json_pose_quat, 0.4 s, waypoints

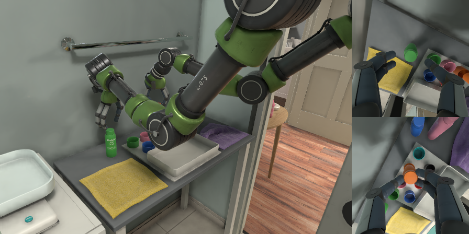R 702 34 168, 12 -20 -97, -68 -73 7, 20, tips 0 -20 145, 12 19 147, -12 16 147. L 663 276 153, 8 10 -99, 47 -88 -5, 60, tips 0 39 146, 12 -38 146, -12 -38 146. Base. Camera -176 597 581, 72 -55 -41, -59 -81 5
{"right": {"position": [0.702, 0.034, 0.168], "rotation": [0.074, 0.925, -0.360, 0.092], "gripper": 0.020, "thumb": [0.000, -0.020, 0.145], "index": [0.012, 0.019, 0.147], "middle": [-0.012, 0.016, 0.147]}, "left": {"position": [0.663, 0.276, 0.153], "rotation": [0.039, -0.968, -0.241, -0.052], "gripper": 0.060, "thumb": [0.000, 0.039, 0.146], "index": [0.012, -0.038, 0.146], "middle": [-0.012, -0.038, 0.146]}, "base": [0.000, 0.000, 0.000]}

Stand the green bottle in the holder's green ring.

{"right": {"position": [0.699, 0.035, 0.158], "rotation": [0.077, 0.925, -0.360, 0.097], "gripper": 0.006, "thumb": [0.000, -0.011, 0.142], "index": [0.012, 0.010, 0.144], "middle": [-0.012, 0.009, 0.145]}, "left": {"position": [0.664, 0.276, 0.133], "rotation": [0.040, -0.968, -0.241, -0.052], "gripper": 0.049, "thumb": [0.000, 0.034, 0.146], "index": [0.012, -0.033, 0.146], "middle": [-0.012, -0.033, 0.146]}}
